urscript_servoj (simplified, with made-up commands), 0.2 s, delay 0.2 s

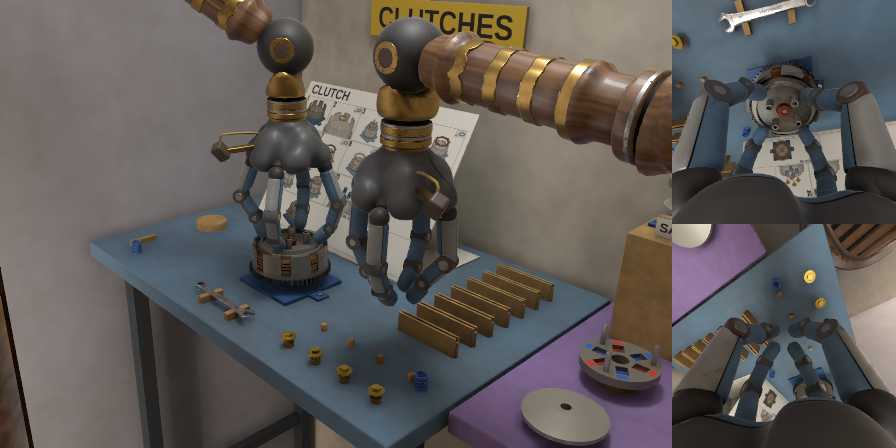R joints 38 51 -99 110 51 -95 -16, 535 -38 933, 0 0 -100, 2 100 0, 24, tips 0 -22 179, 22 0 179, 0 22 178, -22 0 179. L joints 38 86 -125 96 81 -55 -11, 654 210 914, 1 -1 -100, -30 96 -1, 73, tips 0 45 178, 48 3 178, 2 -48 179, -48 -1 179. Torso joints 514. Base. Camera -146 -354 1307, 80 48 -36, 52 -86 1
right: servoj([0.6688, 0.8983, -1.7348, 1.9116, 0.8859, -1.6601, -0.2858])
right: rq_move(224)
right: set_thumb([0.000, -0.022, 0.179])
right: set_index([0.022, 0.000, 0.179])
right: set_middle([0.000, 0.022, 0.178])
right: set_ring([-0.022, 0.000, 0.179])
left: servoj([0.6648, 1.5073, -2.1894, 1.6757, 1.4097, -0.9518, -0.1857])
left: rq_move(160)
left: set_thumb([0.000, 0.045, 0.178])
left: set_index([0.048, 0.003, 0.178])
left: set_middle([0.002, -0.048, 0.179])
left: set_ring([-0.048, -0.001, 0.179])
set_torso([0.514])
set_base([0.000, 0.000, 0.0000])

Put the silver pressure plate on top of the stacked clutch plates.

right: set_middle([0.000, 0.021, 0.178])
right: set_ring([-0.021, 0.001, 0.178])
left: rq_move(143)
left: set_thumb([0.000, 0.053, 0.179])
left: set_index([0.052, 0.000, 0.178])
left: set_middle([0.000, -0.052, 0.179])
left: set_ring([-0.052, 0.000, 0.179])
